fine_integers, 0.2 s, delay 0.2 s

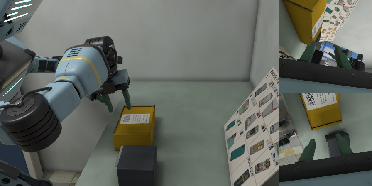R 552 -101 194, 19 8 -98, 97 -19 17, 54. L 494 118 139, 65 -74 -16, 21 -3 98, 50. Base. Camera 595 -864 577, 3 91 -41, 100 -6 -6
55189,-10149,19390,23613,19525,3032,5372,49441,11831,13873,15948,7262,4237,5026,0,0,0

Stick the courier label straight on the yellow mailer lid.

done
